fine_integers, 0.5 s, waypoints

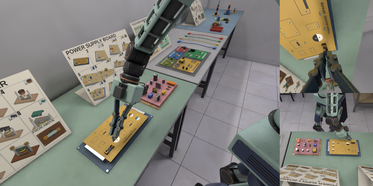R 330 442 94, -29 49 -82, -86 -51 1, 5. Base. Camera -6 490 528, 71 -32 -63, -43 -90 -3
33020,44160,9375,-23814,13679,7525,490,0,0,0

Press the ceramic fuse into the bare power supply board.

31402,47160,6692,-23743,13660,7514,0,8,-17,0
